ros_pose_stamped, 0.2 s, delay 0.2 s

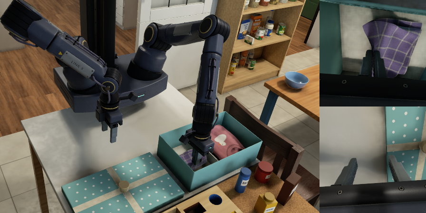R 376 -188 152, -1 -1 -100, 100 1 -1, 60. L 558 90 55, 5 0 -100, -100 -6 -5, 3. Base. Camera 1202 -579 945, -66 48 -58, 53 84 10
right_pose: {position: {x: 0.3755, y: -0.1876, z: 0.1521}, orientation: {x: 0.704, y: 0.710, z: -0.005, w: 0.001}}
right_gripper: {position: 0.0597}
left_pose: {position: {x: 0.5584, y: 0.0904, z: 0.0548}, orientation: {x: -0.727, y: 0.686, z: -0.017, w: 0.018}}
left_gripper: {position: 0.0028}
base: {forward: 0.0000, left: 0.0000, turn_left: 0.000}

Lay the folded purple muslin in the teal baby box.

right_pose: {position: {x: 0.3757, y: -0.1875, z: 0.1521}, orientation: {x: 0.704, y: 0.710, z: -0.005, w: 0.001}}
left_pose: {position: {x: 0.5791, y: 0.0912, z: 0.0457}, orientation: {x: -0.730, y: 0.683, z: -0.025, w: 0.024}}
left_gripper: {position: 0.0000}
base: {forward: -0.0003, left: 0.0000, turn_left: 0.000}
